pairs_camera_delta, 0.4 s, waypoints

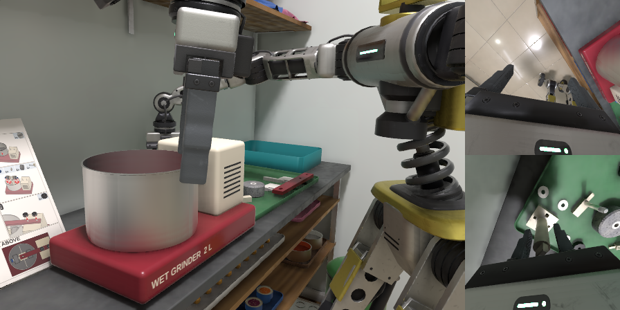R -208 47 1114, -2 98 20, 96 -3 26, 43. L -40 -1 344, -12 98 18, -16 -20 97, 110. Base. Camera 348, 3 -98 -20

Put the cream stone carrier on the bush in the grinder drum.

R: position x=+0 y=+0 z=+0 rotation rx=+0.1 ry=+0.3 rz=+0.3 grip=-29 | L: position x=+1 y=+1 z=-1 rotation rx=+0.3 ry=-0.1 rz=+0.3
